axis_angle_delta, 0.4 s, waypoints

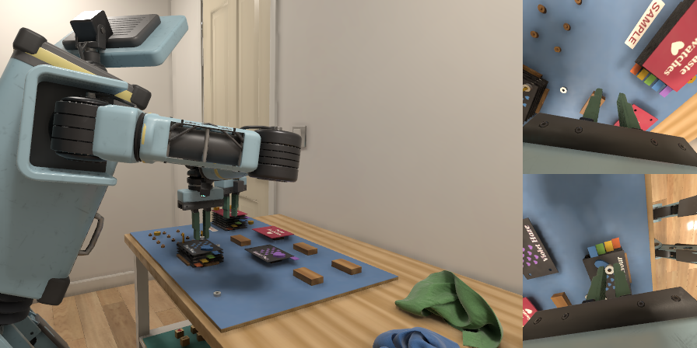R 345 -54 90, 0 0 -100, -100 2 0, 15. L 527 136 89, -1 1 -100, 93 36 -1, 28. Base. Camera -22 -947 358, 52 85 -11, 85 -53 1

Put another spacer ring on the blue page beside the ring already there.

right position: -1.4 8.7 1.4; rotation: 0.94 0.01 0.34 0.2; gripper: 0.0
left position: 1.5 1.0 -0.1; rotation: 0.14 -0.99 0.10 0.4
